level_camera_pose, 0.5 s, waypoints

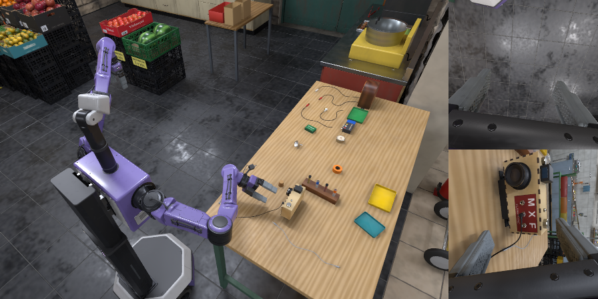R 152 1104 797, 85 42 -32, 39 -91 -14, 94. L -622 799 1354, 0 100 0, -77 0 64, 94. Base. Camera 1203, -4 70 71, 100 6 0
R538776449585542468539409486094 L344700589500600500423500564094 B500500500

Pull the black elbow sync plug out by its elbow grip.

R541778448589533467531406488054
